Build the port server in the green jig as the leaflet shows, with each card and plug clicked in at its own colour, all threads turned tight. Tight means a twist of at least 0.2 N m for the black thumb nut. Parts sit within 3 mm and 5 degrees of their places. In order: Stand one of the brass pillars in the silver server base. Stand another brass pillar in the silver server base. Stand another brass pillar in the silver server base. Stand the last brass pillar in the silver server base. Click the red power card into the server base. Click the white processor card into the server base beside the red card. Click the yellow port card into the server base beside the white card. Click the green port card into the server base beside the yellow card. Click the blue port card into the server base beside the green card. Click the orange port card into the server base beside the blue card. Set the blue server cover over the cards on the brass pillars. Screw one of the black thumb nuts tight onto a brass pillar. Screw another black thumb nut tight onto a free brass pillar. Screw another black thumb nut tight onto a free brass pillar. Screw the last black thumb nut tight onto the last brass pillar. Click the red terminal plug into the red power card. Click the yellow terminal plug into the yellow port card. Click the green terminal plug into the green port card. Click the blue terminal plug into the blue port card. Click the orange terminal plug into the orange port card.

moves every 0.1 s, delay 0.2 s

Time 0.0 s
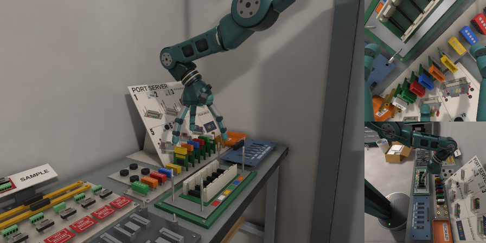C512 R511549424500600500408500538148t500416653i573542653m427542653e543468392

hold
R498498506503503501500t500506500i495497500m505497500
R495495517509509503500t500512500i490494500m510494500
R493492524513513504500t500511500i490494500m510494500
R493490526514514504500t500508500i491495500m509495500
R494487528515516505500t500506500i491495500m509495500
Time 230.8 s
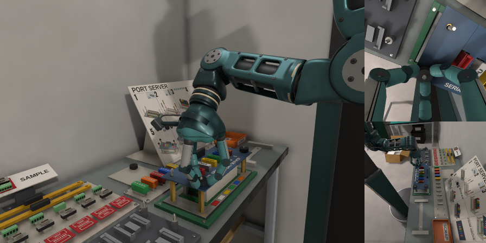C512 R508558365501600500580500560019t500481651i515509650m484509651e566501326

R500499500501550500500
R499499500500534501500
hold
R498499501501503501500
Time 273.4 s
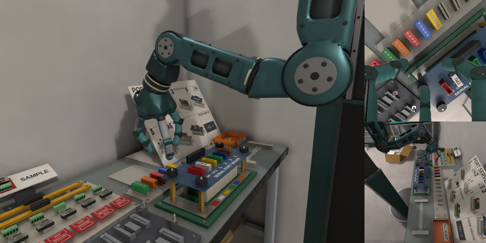C512 R486549395518596521596487476061t500461652i534519652m466519652e547504344

R494525516510494492500
R498526505509495494500
R499521500506496495500
R500512499503498498500
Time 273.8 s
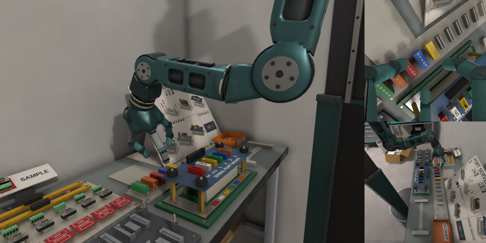C512 R483558404529588537596476482062t500460652i534520652m466520652e541503348

hold
hold
R500500500500500500500
hold
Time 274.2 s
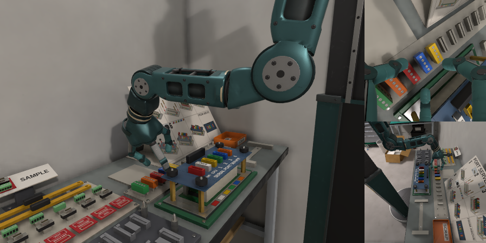C512 R483561404530587540595475483062t500460652i534520652m466520652e541503347

R500501499
R500508499
R500517500500501500500
R500519500
R500516500t500502500i498499500m502499500
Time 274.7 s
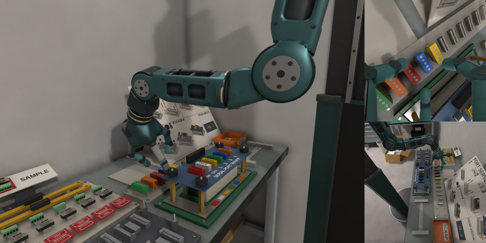C512 R483564404530587540595475483062t500460652i534520652m466520652e540503348

R500510500t500508500i493496500m507496500
R500504500t500511500i490494500m510494500
Rt500511500i490494500m510494500
Rt500498500i490495500m499501500
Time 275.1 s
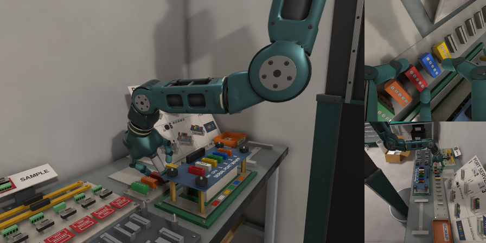C512 R483570404530587540595475482053t500465652i530517652m470518652e540503348

Rt500510496i491495496m513492495
Rt500521491i481489488m526485487
R500499500t500529487i475486482m534480480
R500490500i482490488m533481481
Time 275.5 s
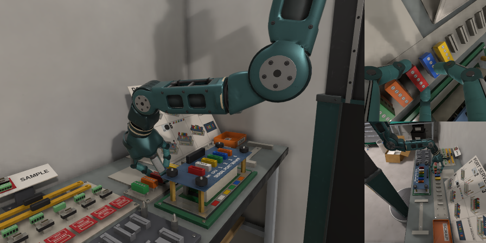C512 R483570404530587540595475482041t500467652i518510650m471517652e540503348

R500480500t500529488i492495496m534480481
R502468499t500528488i500500503
R504460496
R510461491
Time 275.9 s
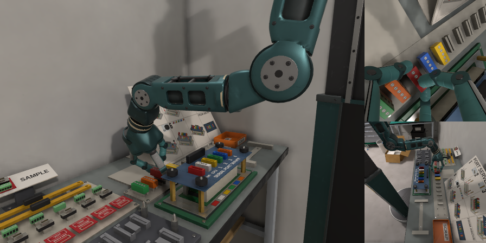C512 R483564404530587540595475482028t500469652i497499637m472516652e541503347

R518468485i500500499
R526479478
R532488472
R537496468
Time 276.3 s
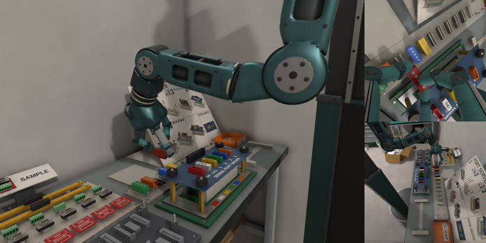C512 R489548399530587540595475483027t500469652i499499639m472516652e549504343

R539500467
R532502473
R521502482
R509501491
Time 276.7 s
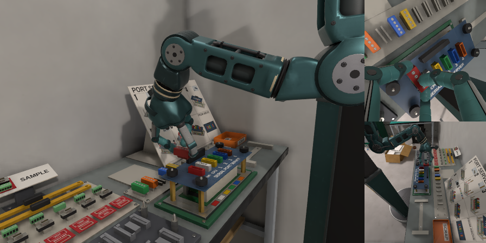C512 R504546385530587540595475483027t500469652i498499638m472516652e567502336

R502501498
hold
hold
R500503500500501499500
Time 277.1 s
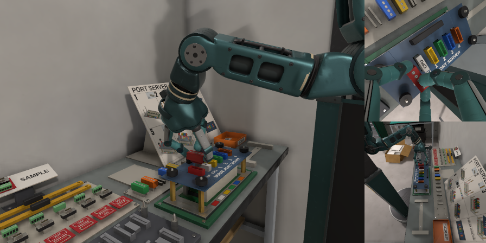C512 R508547381530587540595475482027t500469652i498499638m472516652e570502336

R500507500
R500509500
R499508500
R500507499
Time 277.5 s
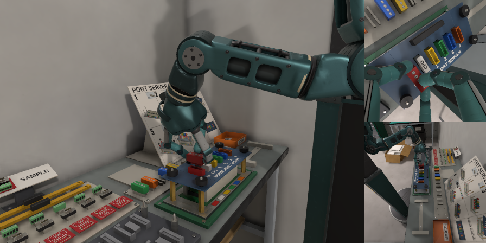C512 R508549381531586540595474482027t500469652i498499638m472516652e569502336

R500507500
R501509500
R501512500
R501513501
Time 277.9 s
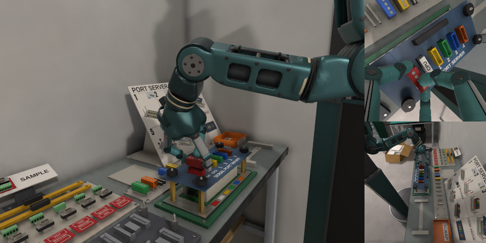C512 R508551381531586540595475481027t500469651i498499638m471517652e570502336

R501513501
hold
R501510501
hold
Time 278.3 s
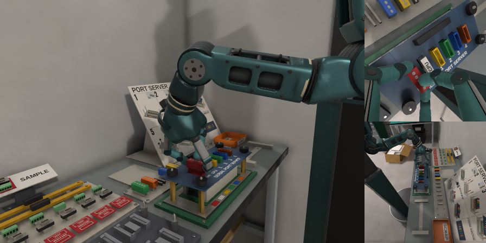C512 R508552381531587540595475482027t500469651i498499638m471516651e569502336

hold
R501503501
R501497501t500521492i500500501m527484488
R501497501t500508498i500500501m510494497
R501497501t500500499i501500500m500500499
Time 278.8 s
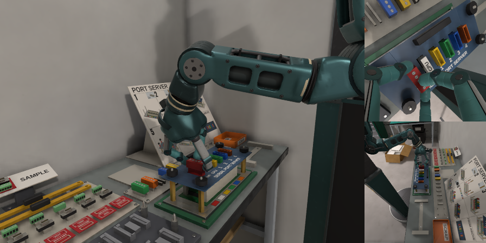C512 R508552381531587539595474482027t500469651i498499638m471517652e570502336

R501496500501500500500t500499500m500500499
R501496500t500499500i502501500m500500499
R500496500t500499500i503502501m499500500
R499495500t500496499i509505504m496502500
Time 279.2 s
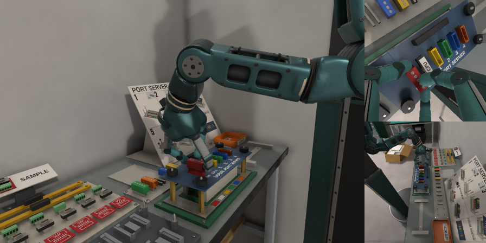C512 R508551381532586540595474481031t500466652i499499639m469518652e570502336

R499487500t500491500i523513510m492505501
R499480502t500497500i522513510m497501500
R496480511t500497501i522513508m497502501
R491485521t500500501i515508504m501500500
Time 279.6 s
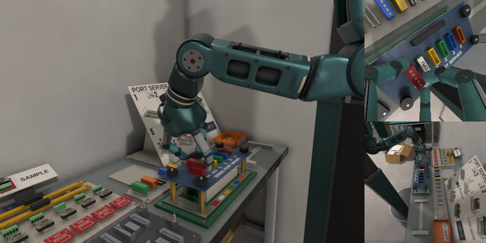C512 R508546382531586540595474481049t500459652i514508646m464521652e569502336

R485494534t500501500i510506502m501499500
R481503544500500500500m502499500
R479506549
R479507548
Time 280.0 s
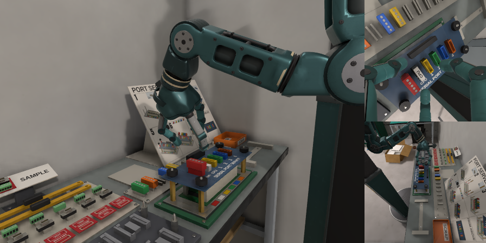C512 R503542393531586539595474481063t500460652i532519652m464521652e557504339

R481510543
R484515536501499501500
R490526523i501501501
R496535511
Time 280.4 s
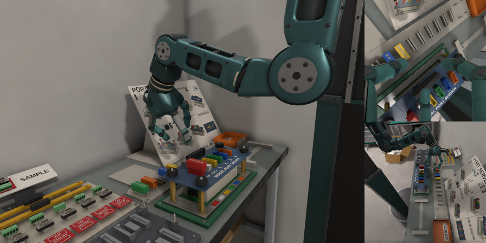C512 R495546413532586539595474481062t500460652i533519652m465520652e544503348

R499533503
R500524500
R500513499
hold
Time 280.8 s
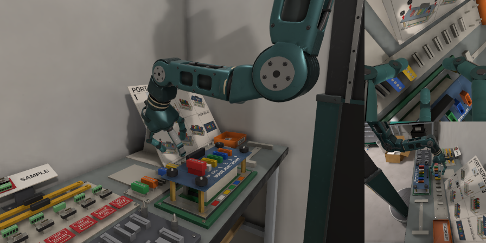C512 R493559418531586540595474482063t500460652i535520653m465520652e543503349

hold
hold
R500509499499500501500
R500517499499499501500
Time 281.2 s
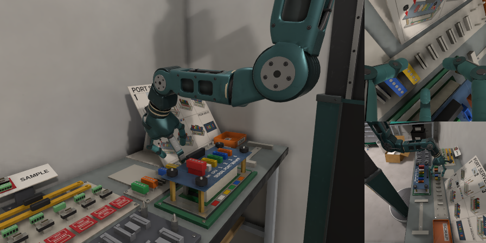C512 R493561418531586540595475482063t500460652i535520653m465520653e543503349

R500519500
R499517500t500502500i497498500m502499500
R499511500t500508500i492495500m507496500
Rt500511500i489494500m510494500
